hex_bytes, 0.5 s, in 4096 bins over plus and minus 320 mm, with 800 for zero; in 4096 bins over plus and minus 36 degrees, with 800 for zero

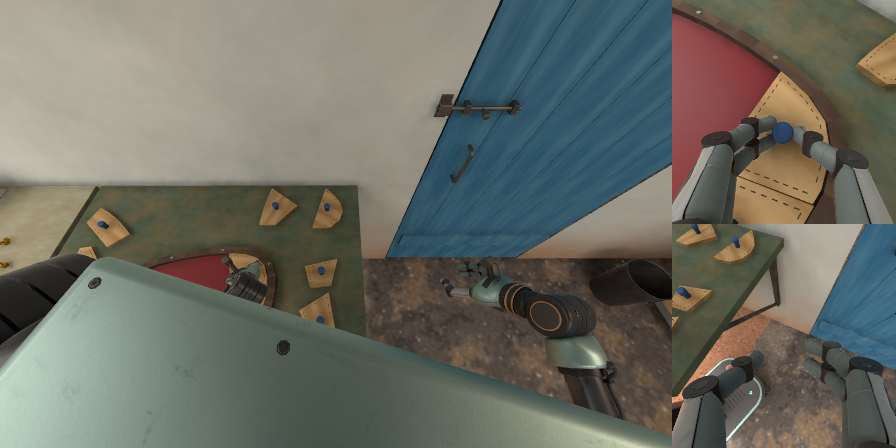R 310 615 205, -30 78 55, 88 0 47, 44, tips 0 -31 146, 12 30 147, -12 29 146. L -291 730 257, -38 79 48, 76 -4 65, 16, tips 0 17 146, 12 -16 146, -12 -16 146. Base. Camera 776, 0 86 51, 100 0 0

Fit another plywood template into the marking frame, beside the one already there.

800800800800800800A82800800800800800800800800800807800800800800800A748008558028007A780280079D808800800800
